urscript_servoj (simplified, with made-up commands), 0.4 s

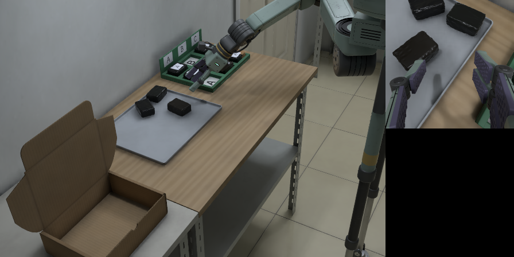R joints 62 104 -93 129 -113 45 49, 743 109 82, 59 37 -72, 54 -84 1, 65. Torso joints 618. Base. Camera -66 1415 999, 43 -68 -59, -86 -50 -5
servoj([1.0756, 1.8194, -1.6214, 2.2501, -1.9792, 0.7911, 0.8610])
rq_move(116)
set_torso([0.618])
set_base([0.000, 0.000, 0.0000])

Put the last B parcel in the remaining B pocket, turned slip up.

servoj([0.9979, 1.6865, -1.6008, 2.0055, -1.3591, 0.6929, -0.1613])
set_base([0.000, 0.000, -0.0001])
